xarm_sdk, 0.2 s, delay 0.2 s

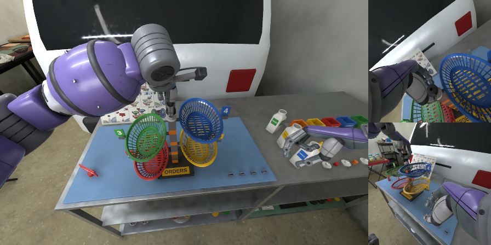R 310 -331 1055, -17 47 -87, 94 34 0, 17, tips 15 31 124, 24 63 125, 6 63 125, -10 40 66. L 494 -3 1111, 0 0 -100, -100 1 0, 24, tips 15 -23 125, 24 -63 125, 6 -62 125, -10 -42 56. Base. Head -6 44. Camera 136 -9 1387, 72 -8 -69, -11 -99 0
right.set_servo_cartesian([309.9, -331.2, 1055.2, 179.8, -30.0, 109.9])
right.set_gripper_position(150)
right.move_thumb(14.7, 31.0, 123.8)
right.move_index(24.1, 63.0, 125.0)
right.move_middle(6.1, 62.9, 125.3)
right.move_ring(-9.9, 40.3, 65.6)
left.set_servo_cartesian([494.2, -3.5, 1111.2, -180.0, 0.1, -90.3])
left.set_gripper_position(213)
left.move_thumb(15.1, -23.4, 124.7)
left.move_index(23.7, -63.2, 125.2)
left.move_middle(5.7, -61.8, 125.4)
left.move_ring(-10.0, -42.2, 55.7)
base.move(0.0, 0.0, 0.0)
head.move(-6.2, 43.6)

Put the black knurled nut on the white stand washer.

right.set_servo_cartesian([310.0, -331.1, 1055.0, 179.8, -30.0, 109.9])
right.set_gripper_position(146)
right.move_thumb(15.2, 30.9, 123.8)
right.move_middle(6.6, 62.9, 125.3)
right.move_ring(-9.9, 40.3, 65.7)
left.set_servo_cartesian([494.3, -3.6, 1097.2, -180.0, 0.1, -101.3])
left.set_gripper_position(81)
left.move_thumb(16.1, -43.1, 119.7)
left.move_index(22.4, -54.6, 122.5)
left.move_middle(5.5, -52.3, 121.5)
left.move_ring(-9.9, -42.2, 55.6)
base.move(0.2, -0.2, 0.0)
head.move(-6.3, 43.5)
